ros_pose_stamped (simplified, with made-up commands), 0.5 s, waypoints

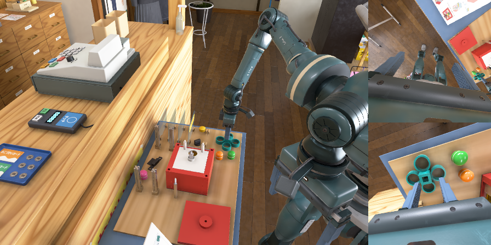R 125 -513 76, 0 1 -100, 65 76 1, 43. L 405 94 448, 0 0 -100, 0 -100 0, 110. Base. Camera 717 275 876, -34 -72 -61, -91 42 1
right_pose: {position: {x: 0.1249, y: -0.5128, z: 0.0763}, orientation: {x: -0.345, y: -0.939, z: -0.005, w: 0.000}}
right_gripper: {position: 0.0432}
left_pose: {position: {x: 0.4055, y: 0.0940, z: 0.4483}, orientation: {x: 1.000, y: 0.001, z: 0.000, w: 0.000}}
left_gripper: {position: 0.1100}
base: {forward: 0.0000, left: 0.0000, turn_left: 0.000}

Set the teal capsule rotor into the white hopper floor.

right_pose: {position: {x: 0.1170, y: -0.5174, z: 0.0589}, orientation: {x: -0.347, y: -0.938, z: -0.002, w: -0.001}}
left_pose: {position: {x: 0.4058, y: 0.0940, z: 0.4483}, orientation: {x: 1.000, y: 0.001, z: 0.000, w: 0.000}}
base: {forward: 0.0000, left: -0.0001, turn_left: 0.000}
